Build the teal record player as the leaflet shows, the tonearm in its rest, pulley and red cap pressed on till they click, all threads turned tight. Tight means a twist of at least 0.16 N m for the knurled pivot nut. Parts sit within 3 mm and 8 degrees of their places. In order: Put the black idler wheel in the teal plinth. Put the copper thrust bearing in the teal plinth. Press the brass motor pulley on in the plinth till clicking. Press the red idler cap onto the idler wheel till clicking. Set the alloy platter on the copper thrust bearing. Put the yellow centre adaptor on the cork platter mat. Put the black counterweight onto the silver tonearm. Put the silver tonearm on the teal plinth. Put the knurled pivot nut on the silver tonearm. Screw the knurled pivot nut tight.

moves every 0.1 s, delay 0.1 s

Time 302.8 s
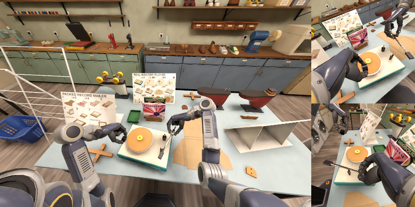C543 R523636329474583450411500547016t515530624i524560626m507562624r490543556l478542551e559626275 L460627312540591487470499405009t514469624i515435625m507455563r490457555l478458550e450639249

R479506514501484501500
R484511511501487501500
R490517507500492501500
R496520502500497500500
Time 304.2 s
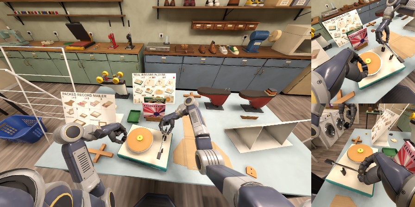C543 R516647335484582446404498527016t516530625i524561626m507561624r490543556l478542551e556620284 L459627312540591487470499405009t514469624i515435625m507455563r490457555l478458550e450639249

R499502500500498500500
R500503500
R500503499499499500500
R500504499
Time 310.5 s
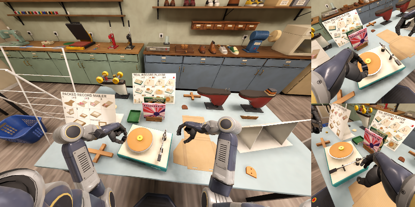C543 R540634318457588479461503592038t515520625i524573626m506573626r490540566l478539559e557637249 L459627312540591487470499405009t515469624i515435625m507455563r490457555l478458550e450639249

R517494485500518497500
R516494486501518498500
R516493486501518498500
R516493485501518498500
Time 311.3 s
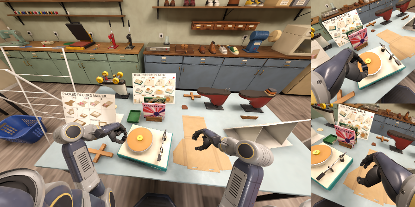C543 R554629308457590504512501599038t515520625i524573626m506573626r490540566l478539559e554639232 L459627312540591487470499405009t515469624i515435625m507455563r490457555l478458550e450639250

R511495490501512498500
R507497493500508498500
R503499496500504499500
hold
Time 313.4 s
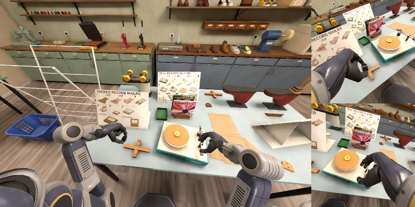C543 R558627305461591512529500596038t515520625i524573626m506573626r490540566l478539559e556638226 L459627312540591487470499405009t515469624i515435625m507455563r490457555l478458550e454639250

B486566500
B487564500
B488560500
B489556500
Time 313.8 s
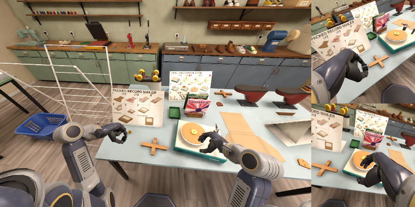C543 R558627305461591512529500596038t515520625i524573626m506573626r490540566l478539559e552638226 L460627312540591487470500405009t515469624i515435625m507455563r490457555l478458550e451639250

B490551500
B491545500
B492538500
B493531500
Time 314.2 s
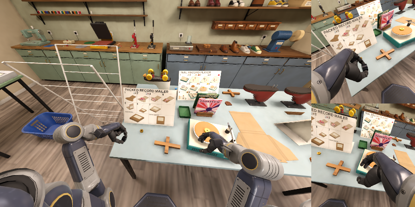C543 R558627305462592512529500596038t515520625i524573626m506573626r490540566l478539559e553638226 L460627312541590487470500405009t515469624i515435625m507455563r490457555l478458550e451639250

B495524500
B497516500
B498508500
hold
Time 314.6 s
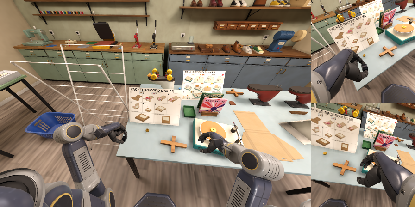C543 R559627305462592512529500596038t515520625i524573626m506573626r490540566l478539559e553638226 L460627312541590487470500405009t515469624i515435625m507455563r490457555l478458550e451639250

hold
hold
hold
hold
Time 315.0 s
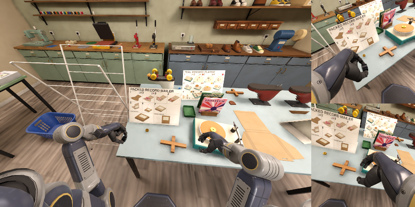C543 R558628305461591512529500596038t515520625i524573626m506573626r490540566l478539559e551638226 L459627312540591487470499405009t515469624i515435625m507455563r490457555l478458550e450639250

R489504505500497498500
R480509513501493496500
R471514520501490495500
R464517524501487494500
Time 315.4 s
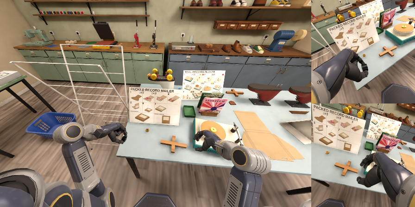C543 R550631310465593509520498598038t515520625i524573626m506573626r490540566l478539559e553638226 L459627312540591487470499405009t515469624i515435625m507455563r490457555l478458550e450639250

R460518527501486493500
R459519527501486493500
R458519527502486493500
R458519527502486493500
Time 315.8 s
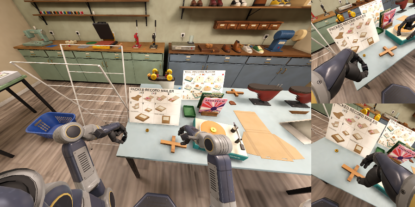C543 R533640322474596503498496600038t515520625i524573626m506573626r490540566l478539559e555639233 L460627312540591487470499405009t515469624i515435625m507455563r490457555l478458550e450639250

R459519527502486493500
R459519528502486493500
R459519528501486493500
R459518527501486493500
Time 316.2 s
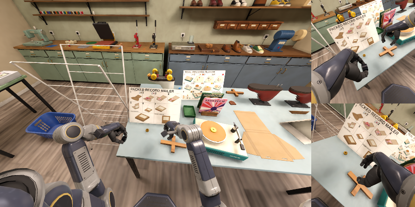C543 R515649334484599500476496597038t515520625i524573626m506573626r490540566l478539559e554638246 L460627312540591487470499405009t515469624i515435625m507455563r490457555l478458550e450639249

R459518527502486493500
R459519527502486493500
R460520527502486493500
R462522527502487494500
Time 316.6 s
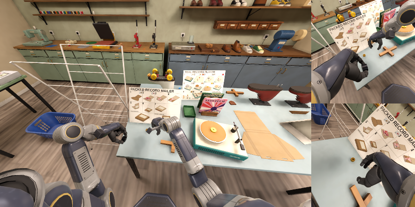C543 R497658346496600499455499589038t515520625i524573626m506573626r490540566l478539559e550634261 L460627312540591487470499405009t515469624i515435625m507455563r490457555l478458550e450639249

R470527525501491496500
R479530521501495498500
R487527515
R493520510
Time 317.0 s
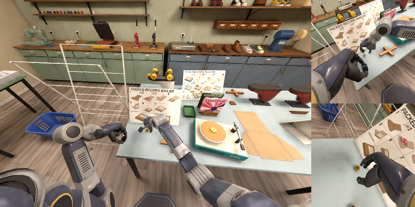C543 R487669354501600499447501585038t515520625i524573626m506573626r490540566l478539559e546629269 L460627312540591487470499405009t515469624i515435625m507455563r490457555l478458550e450638249

R498510505
hold
hold
hold
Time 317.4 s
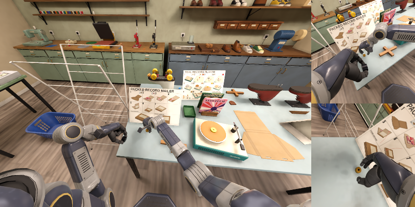C543 R486673357500600500447500585038t515520625i524573626m506573626r490540566l478539559e545628271 L460627312540591487470500405009t515469624i515435625m507455563r490457555l478458550e450639249

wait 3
R501499499
hold
hold
R499507504
R497514508
R496515508
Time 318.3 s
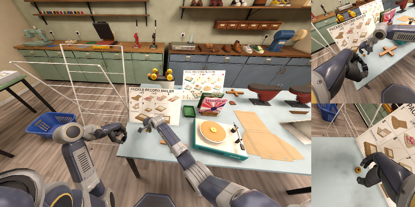C543 R486675358500600500447500585038t515520625i524573626m506573626r490540566l478539559e544627273 L460627312540591487470500405009t515469624i515435625m507455563r490457555l478458550e450639249

R497514505
R499512502
R500511499
hold
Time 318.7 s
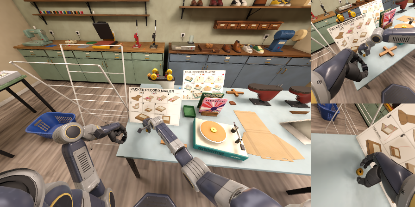C543 R485681360500600500447500585038t515520625i524573626m506573626r490540566l478539559e543626274 L460627312540591487470499405009t515469624i515435625m507455563r490457555l478458550e450638249

hold
R501500499
R501500499
hold
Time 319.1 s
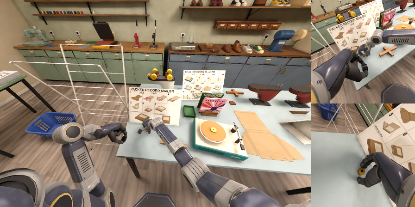C543 R484682360500600500447500585038t515520625i524573626m506573626r490540566l478539559e543626274 L460627312540591487470499405009t515469624i515435625m507455563r490457555l478458550e450639249

hold
Rt500506500i500494500m500494500
hold
Ri500494500m500494500
Rt500505500i500494500m500494500
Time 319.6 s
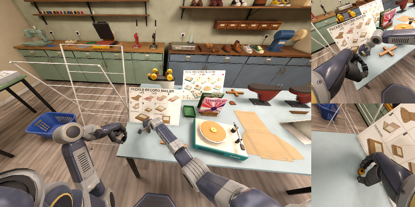C543 R484682360500600500447500585027t515526625i524568626m506568626r490540566l478539559e543626274 L460627312540591487470499405009t515469624i515435625m507455563r490457555l478458550e450639249

Rt500505500i500494500m500494500
Rt500505500i500494500m500494500
Rt500501499i500498499m500498499
Rt501508498i499496499m500496498r500500499
